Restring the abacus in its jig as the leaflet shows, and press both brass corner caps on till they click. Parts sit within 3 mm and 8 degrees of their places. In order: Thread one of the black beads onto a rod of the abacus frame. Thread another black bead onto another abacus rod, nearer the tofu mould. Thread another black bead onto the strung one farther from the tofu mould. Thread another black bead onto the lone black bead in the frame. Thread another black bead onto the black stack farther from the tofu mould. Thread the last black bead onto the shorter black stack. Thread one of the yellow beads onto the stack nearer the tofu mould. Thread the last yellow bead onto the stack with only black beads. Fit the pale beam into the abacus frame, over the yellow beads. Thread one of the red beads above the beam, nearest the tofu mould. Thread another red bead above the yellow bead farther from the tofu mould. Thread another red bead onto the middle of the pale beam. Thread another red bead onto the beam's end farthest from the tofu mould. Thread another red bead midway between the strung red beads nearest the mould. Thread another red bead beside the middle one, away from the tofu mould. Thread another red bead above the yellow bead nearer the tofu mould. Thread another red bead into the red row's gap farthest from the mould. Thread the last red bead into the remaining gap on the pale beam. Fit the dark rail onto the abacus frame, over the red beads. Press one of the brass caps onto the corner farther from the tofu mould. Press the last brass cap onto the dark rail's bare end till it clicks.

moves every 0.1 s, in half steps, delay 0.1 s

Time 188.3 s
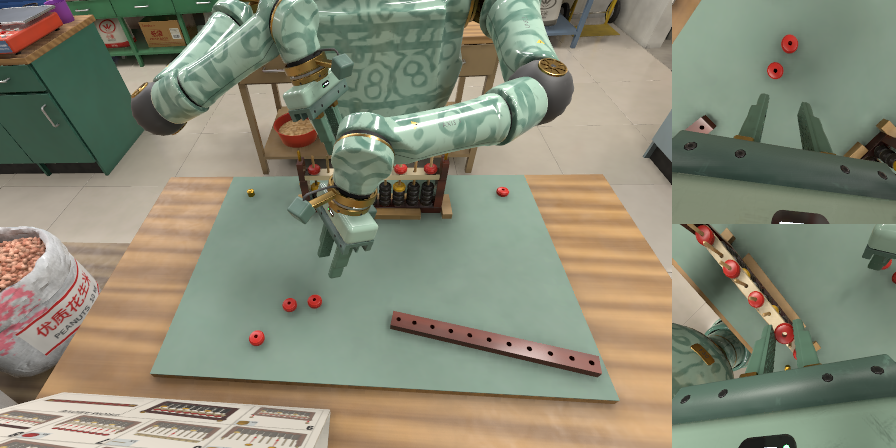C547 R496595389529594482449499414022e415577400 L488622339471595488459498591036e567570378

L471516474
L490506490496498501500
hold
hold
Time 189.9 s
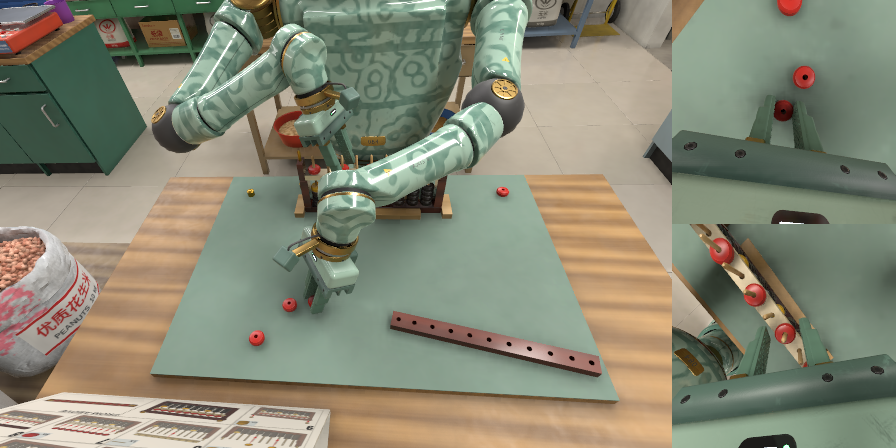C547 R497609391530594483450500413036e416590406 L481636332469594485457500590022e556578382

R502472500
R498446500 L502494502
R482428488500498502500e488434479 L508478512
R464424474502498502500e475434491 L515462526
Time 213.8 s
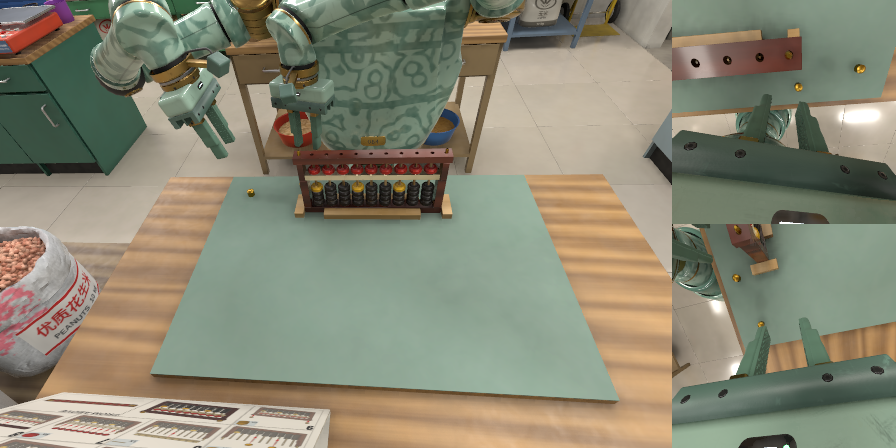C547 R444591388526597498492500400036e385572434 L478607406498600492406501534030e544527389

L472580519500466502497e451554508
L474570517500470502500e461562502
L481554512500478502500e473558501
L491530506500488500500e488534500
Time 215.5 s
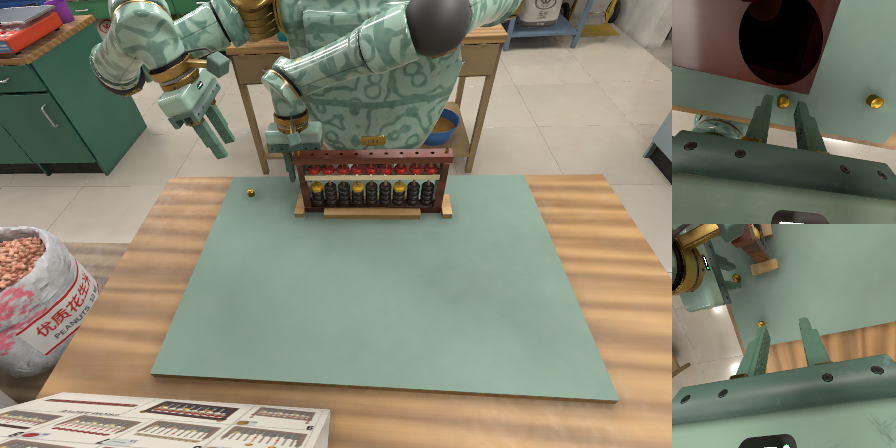C547 R444591388526597498492500400036e385572434 L471632409500600492400500508027e532547390

L502516500e500518498
Le498508500
hold
hold
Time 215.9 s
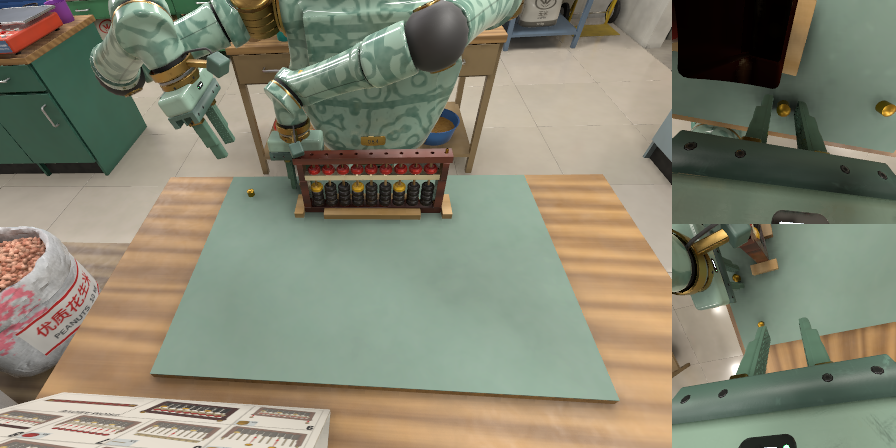C547 R444591388526597498492500400036e385572434 L471636409500600491400500508027e532552390

L500500500500500500473
hold
hold
hold
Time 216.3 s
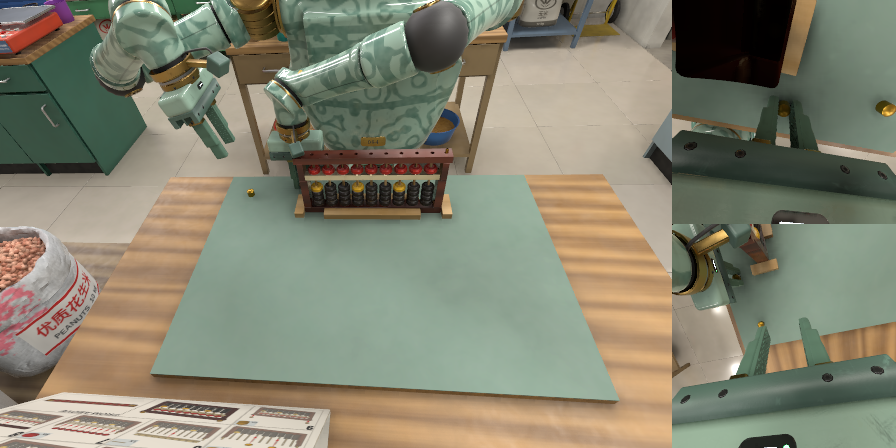C547 R444591388526597498492500400036e385572434 L471636409500600491400500508015e532552390

R500502502500498500500 L500494502
R499522514500492500500 L502472500e509500494
R498548530500484500496 L507444497500502500500e521488488
R499574545500478500500 L522420494500506500500e532462484
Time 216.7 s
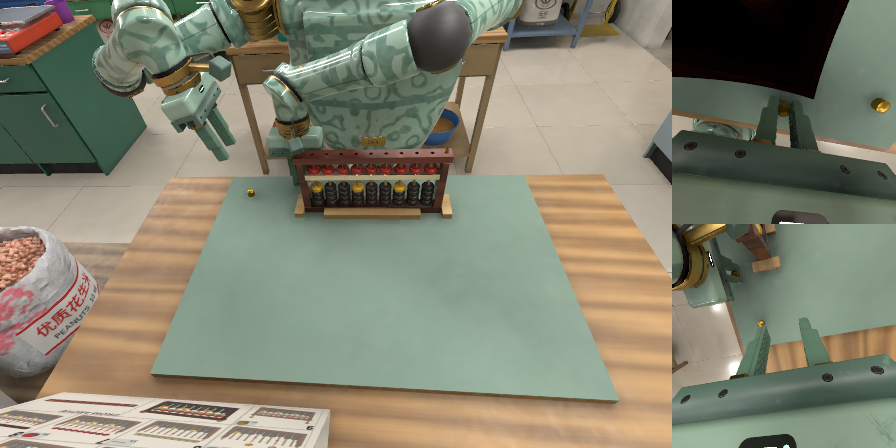C547 R444594389526597499496500400036e385574435 L472632409499600491400500508015e533551389

R497588554500474500496 L537406489500508500500e544438483
R496596558500470500500 L555408483500512498500e562438478
R496592556500470500500 L566416475500516498500
R498582551502474500500e507540557 L577426471500520498500
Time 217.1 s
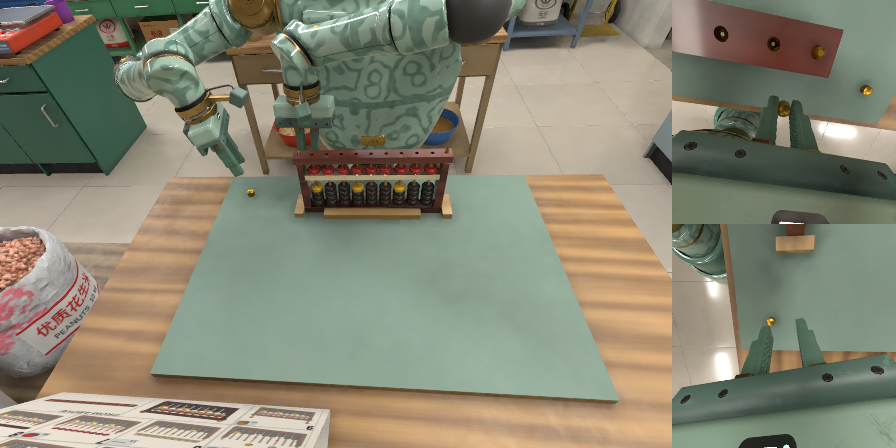C547 R443613400526596503515499401029e383583448 L480614407498600491401499515015e543541385

R498562538502482502500e509534545 L586434471500522498500
R499534522500490502500 L592442468498522498500
R500510510500496500500 L597450467498522498500
L599458465500524498500e614494493
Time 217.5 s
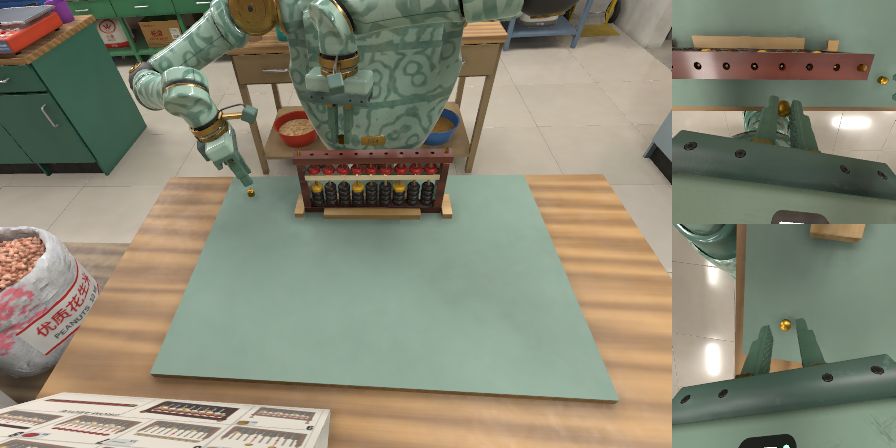C547 R442624407525597506527499404029e385590458 L501599400496600491405499533015e570531381

R500500500 L601468464500524498500e621504499
L605478465501526496500e624514505
L605484465501526496500e620520515
L605492465500526498500e619530525
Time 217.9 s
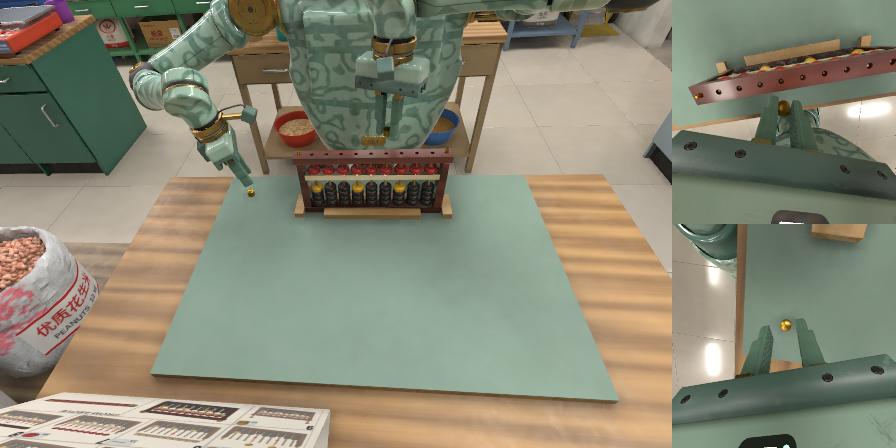C547 R442624407525596507527500404029e385590458 L520594393495600492412499548015e589533381

L603496464500524498500
L590500468500522498500
L568500475500516498500
L539500488498510498500
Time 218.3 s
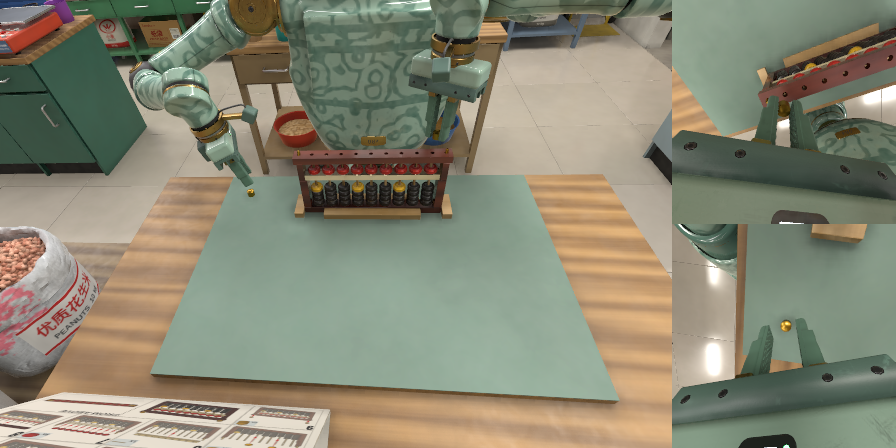C547 R442624407525597507527500404029e385590458 L540593387494600494421499562015e613539388

hold
hold
hold
hold
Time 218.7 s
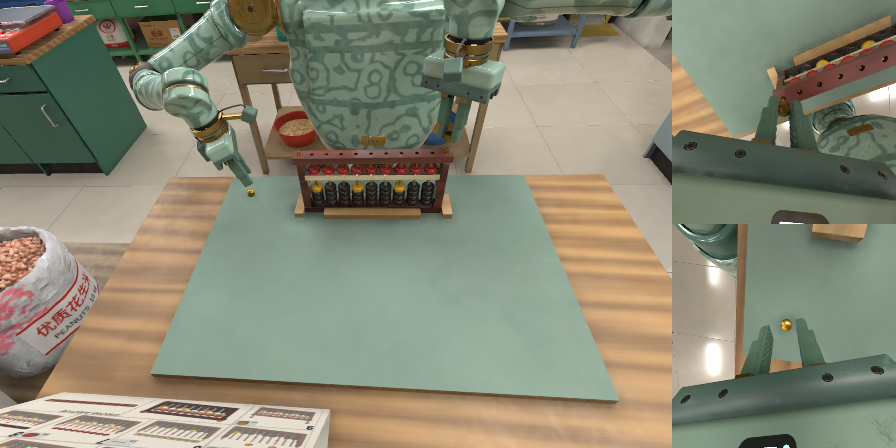C547 R442624407525597507527500404029e385590458 L543593386495600493423501564015e618541391

hold
L500512502
L500524502
L502528502
L502524500
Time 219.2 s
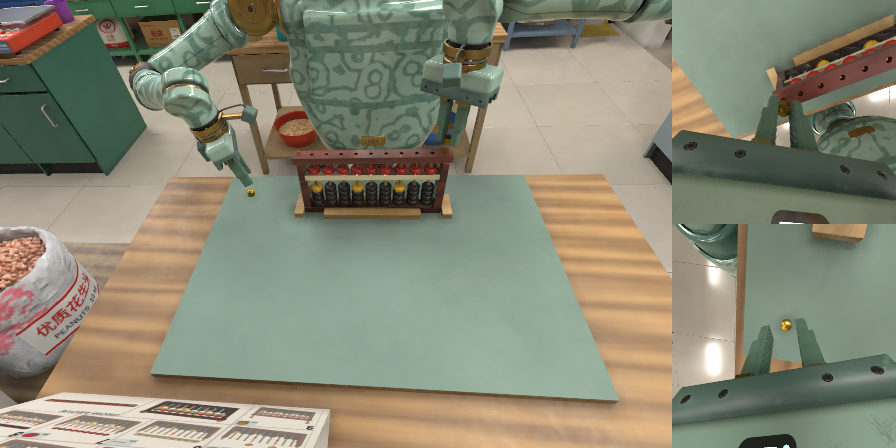C547 R442624407525597507527500404029e385590458 L543596386495600493423501564015e618543390

R500510502 L502520500
R500520502 L500516502
R502526500 L500514502
R502526500 L500512502
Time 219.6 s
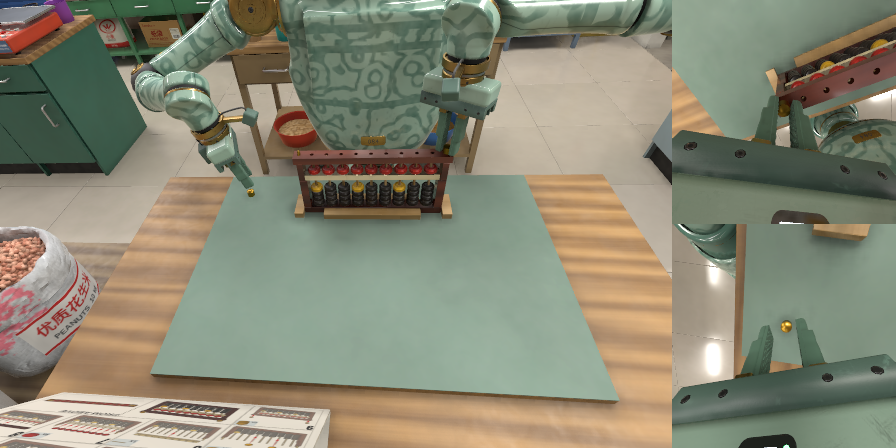C547 R442627407525596507527500404029e386592459 L543600386495600493423501564015e618545390

R500530500 L500514500
R500530500 L500510500502500500500
R500524500 L500504500
R500516500 L500498500
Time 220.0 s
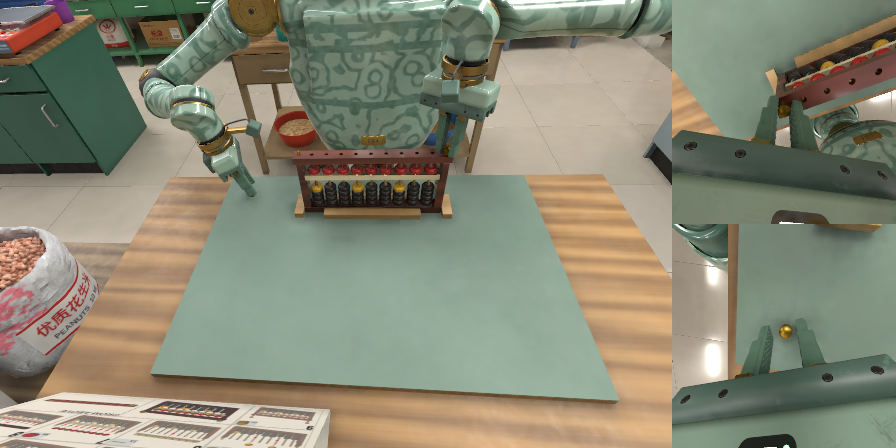C547 R443633407525596507527500404029e387595461 L544601386495600493423501564015e618546390

hold
L500496502
hold
R500500500500500500471 L500498502500500500513
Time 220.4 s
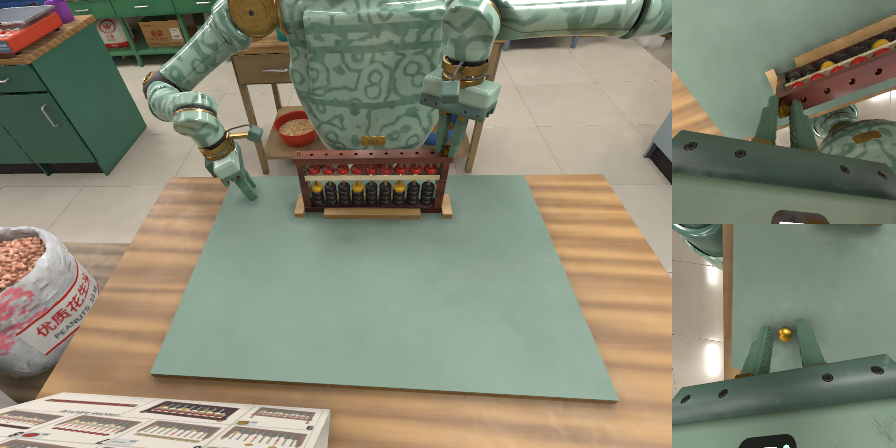C547 R442635407525597507527500404029e388597461 L543601386495600493423500564015e618546390

hold
L500498500
hold
hold
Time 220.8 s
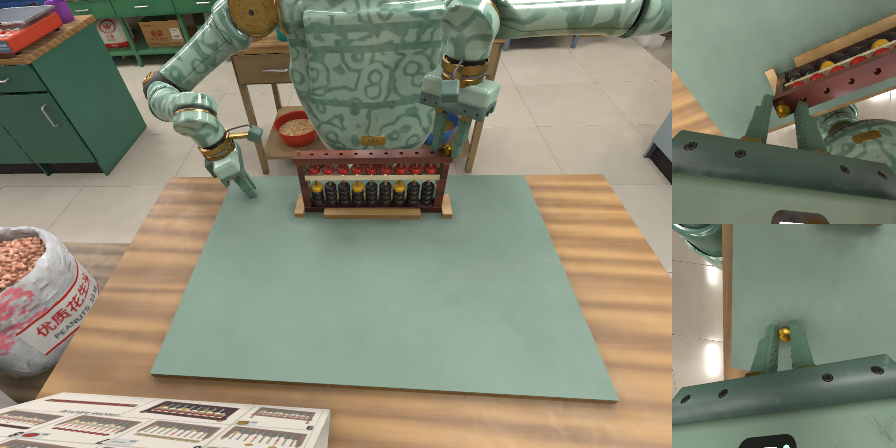C547 R442635407525597507527500404015e388597461 L543600386495600493423500564028e618546390

hold
R509476496500504502500e495492483 L502478502
R520450492500510502500e491480463 L504454503500502500513
R538430483500520500500e489470443 L516432501498512502500
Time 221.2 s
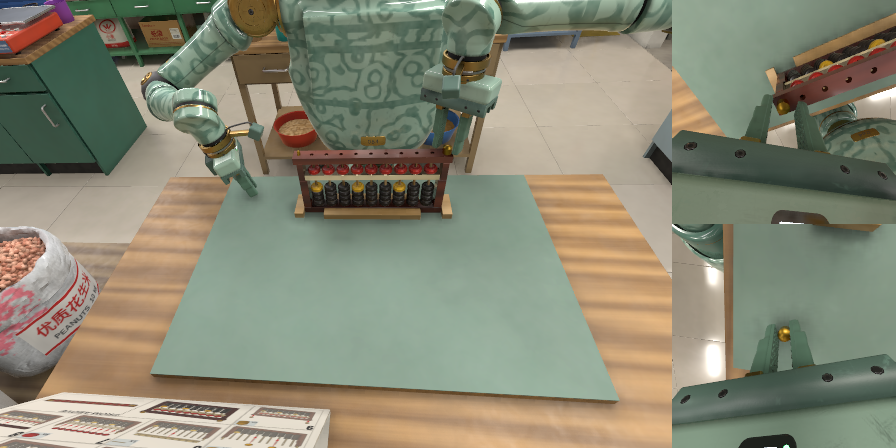C547 R444630406524597506523500403015e387595458 L544596386495600493423500564036e619542391

R552420476500528498500e495470423 L530426504498520502522
R563414472500532500500e503470407 L540440506497526504500
R565416471500532500500e512468400 L543462507497530504517
R565418471500532498500e519462398 L545480507497534504500
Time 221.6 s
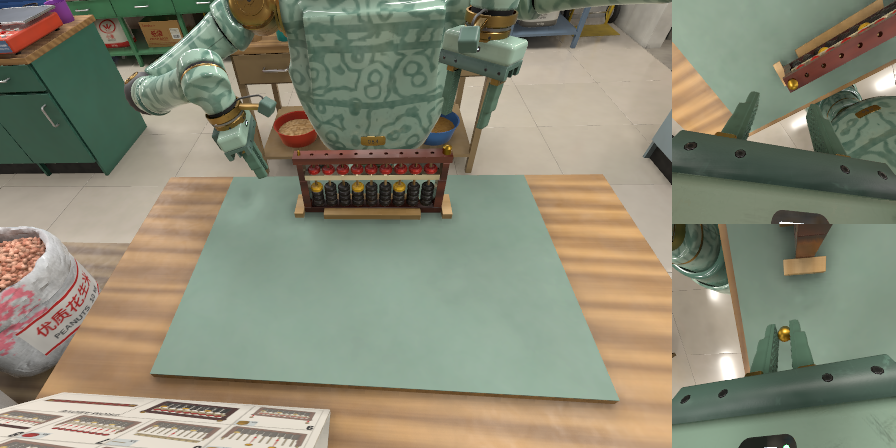C547 R457613401525597500501500400015e388588439 L551583387491599492436500577075e627539398

R567418471500534498500e525454397 L545490507497534504516
R568418469500536498500e536444397 L545498507497532504500
R566422469498534500500e540438404 L545500507497530504509
R556444477498528500500e538450426 L537502508499526504500
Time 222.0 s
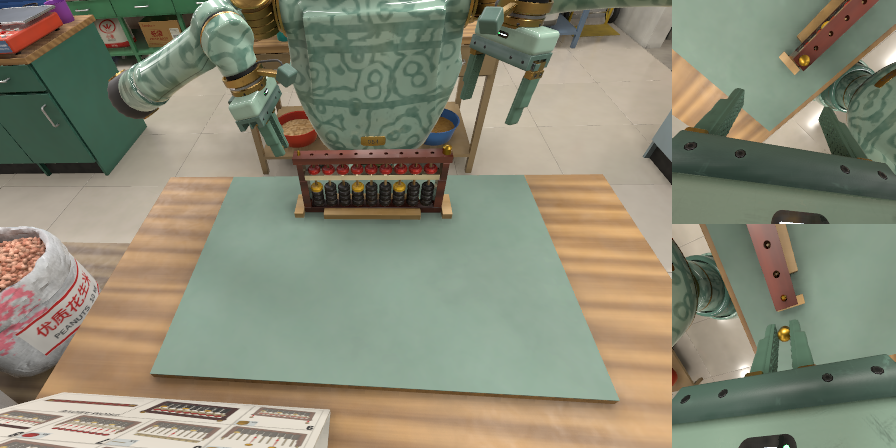C547 R469598395525597495479500402015e393579422 L559582389486599493454500589100e635543405

R542466482500522498500e531468451 L527500506500520502500
R522484490500512498500 L514500503
L504500503500504500500
hold
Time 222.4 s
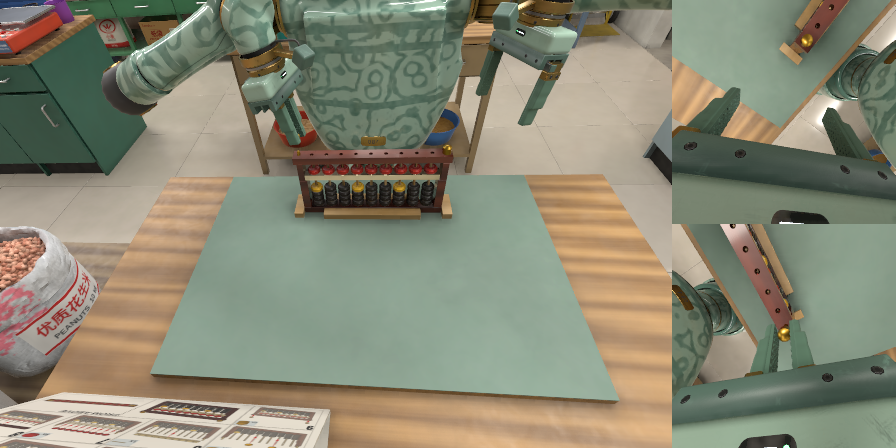C547 R476592393524597492467500406015e400571411 L564583390484599494465500594100e640547412

hold
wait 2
R500500500
R500502500
hold
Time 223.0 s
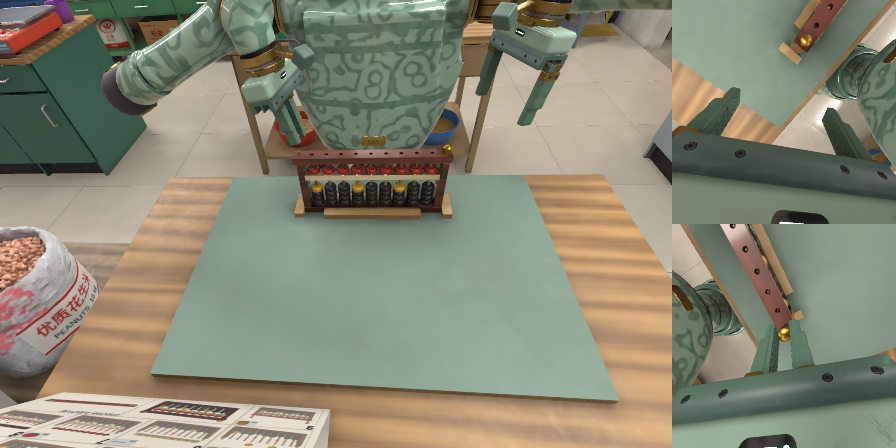C547 R476592392524597491467500406015e400572411 L564583390484599494465500594100e640547412

hold
hold
R502512502
R502526502
R502530500
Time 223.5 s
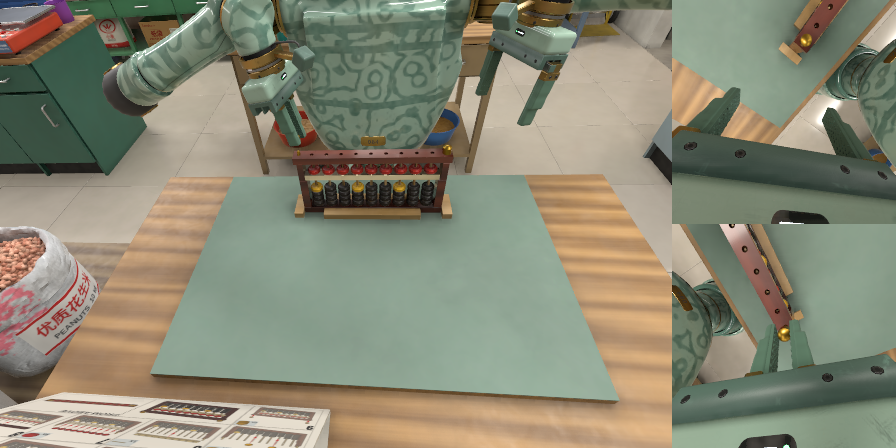C547 R476593393524597491467500406015e400573411 L564583390484599494465500594100e640546412

R500526500
R500520502
R500516502
R500514500
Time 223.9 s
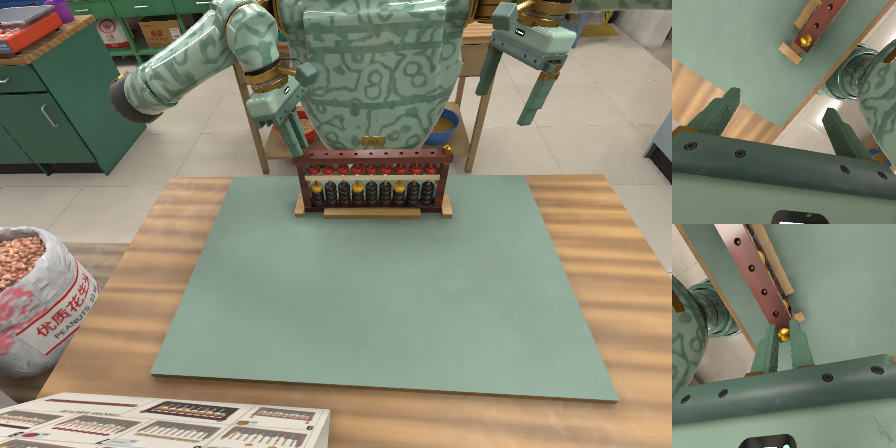C547 R477599393524597491467500406015e400578413 L564583390484599494465500594100e640546412

R502514500
hold
hold
R502506500
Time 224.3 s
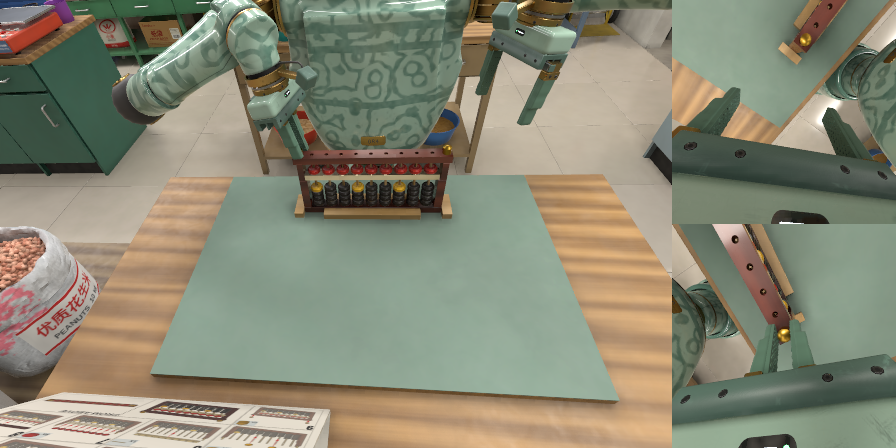C547 R477600393524597491467500406015e400578413 L564583390484599494465500594100e640547412

R502500500502500500513
hold
R500500500 L500498500
hold
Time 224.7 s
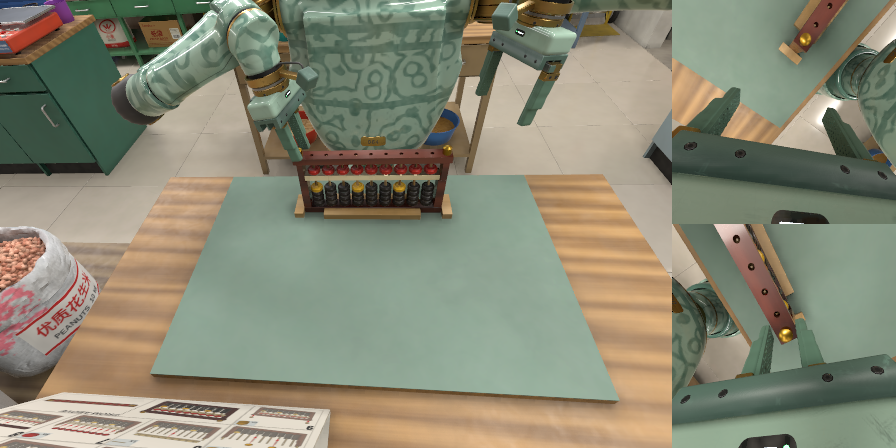C547 R477600393524597492467500406028e400578413 L564583390484599494465500594100e640547412

hold
hold
R498482502e501490496
R491462504500502500528e497472495
R469450510501508504500
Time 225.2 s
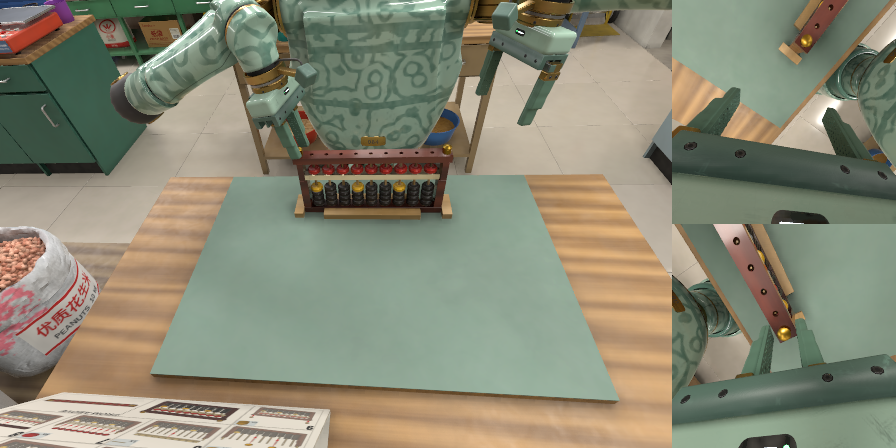C547 R476597393524597492467500406028e400577413 L564582390484599494465500594100e640546412

R447448518503514507540
R432450523503518507529
R429454526505520507520
R440464522505516507500
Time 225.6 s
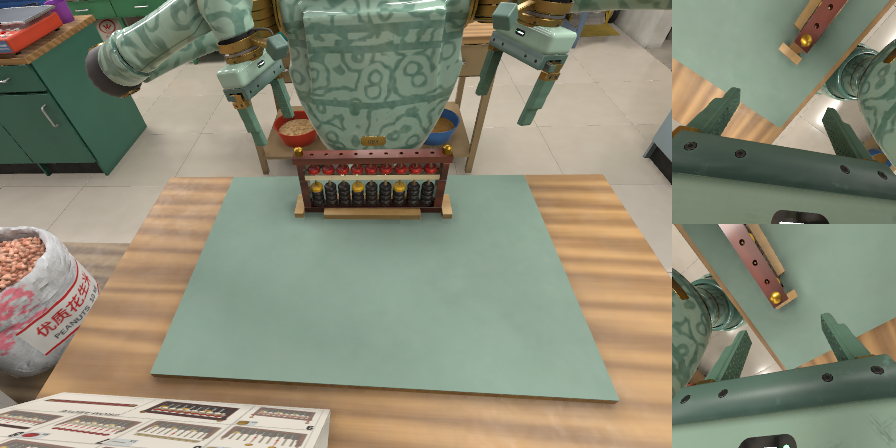C547 R465587396519598491457500410098e393565418 L564582390484599494465500594100e640546412

R456476515503510505500
R476488507504506503500
hold
hold
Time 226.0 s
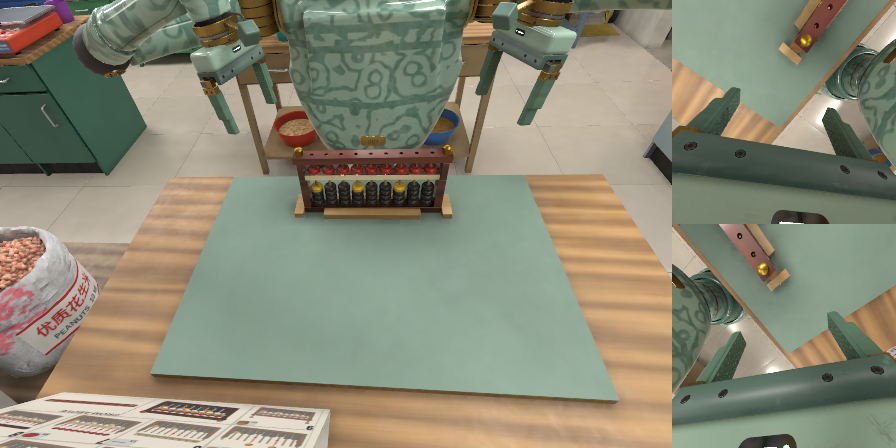C547 R457583399516598492451501413099e387559426 L564582390484599494465500594100e640546412

R500498500500500502500
R500498502
R500500502
hold
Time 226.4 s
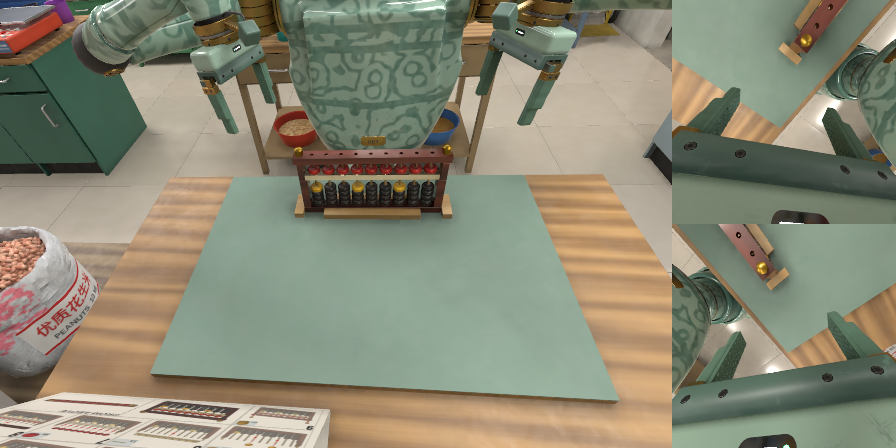C547 R457582399515599492450500413099e387558426 L564582390484599494465500594100e640546412

hold
hold
hold
hold
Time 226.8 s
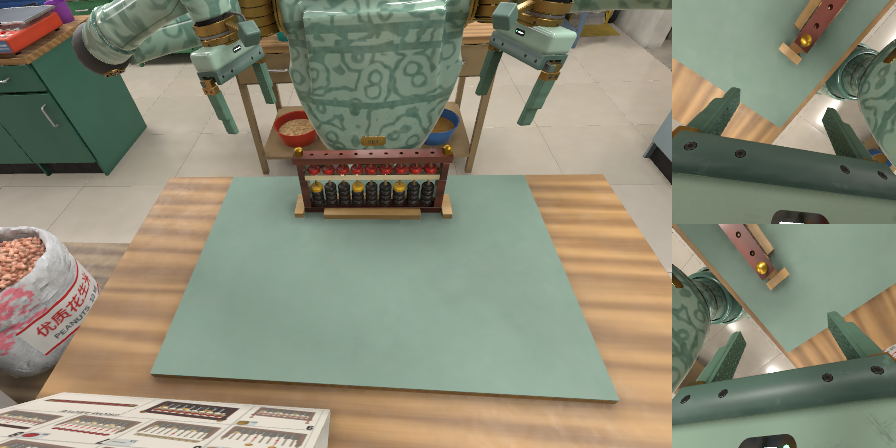C547 R457583399515599492450500413099e387558426 L564582390484599494465500594100e640546412

hold
hold
hold
hold
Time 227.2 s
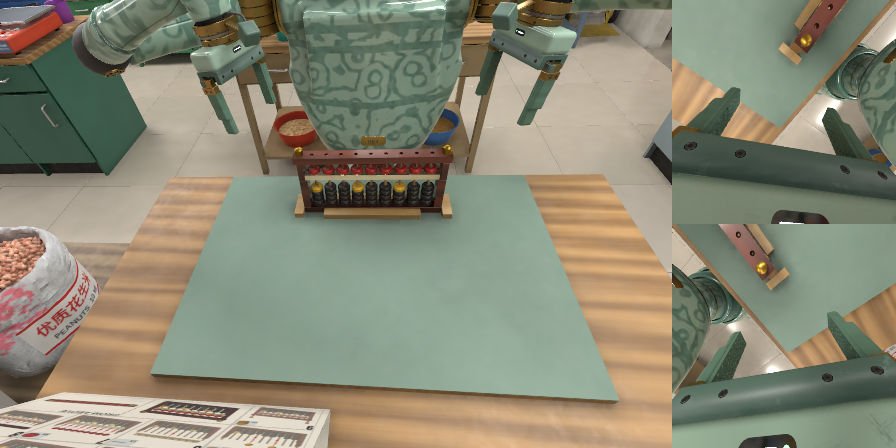C547 R457583399515599492450500413099e387558426 L564582390484599494465500594100e640546412

done
